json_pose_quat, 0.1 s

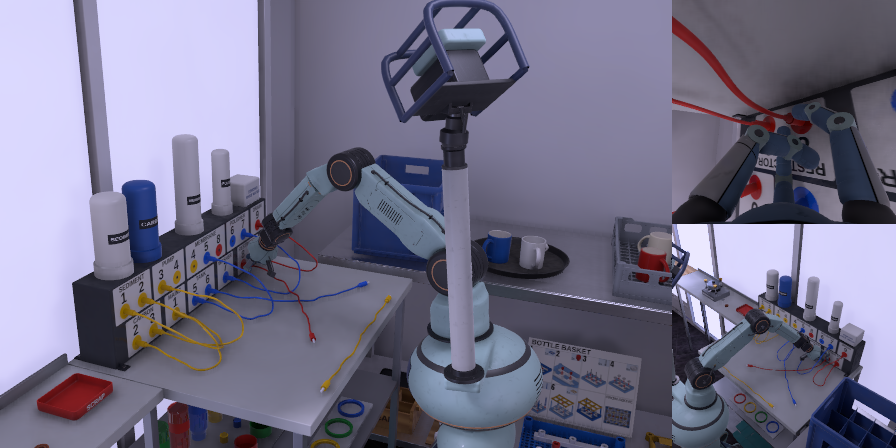R 680 -258 41, 54 -42 -73, 83 42 38, 29, tips 0 28 103, 17 9 147, -17 9 147. Base. Camera -283 1545 889, 33 -88 -33, -93 -36 2
{"arm": {"position": [0.680, -0.258, 0.041], "rotation": [0.370, 0.540, 0.756, -0.015], "gripper": 0.029, "thumb": [0.000, 0.028, 0.103], "index": [0.017, 0.009, 0.147], "middle": [-0.017, 0.009, 0.147]}, "base": [0.000, 0.000, 0.000]}

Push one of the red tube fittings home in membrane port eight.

{"arm": {"position": [0.678, -0.257, 0.042], "rotation": [0.320, 0.543, 0.775, -0.035], "gripper": 0.028, "thumb": [0.000, 0.028, 0.102]}}
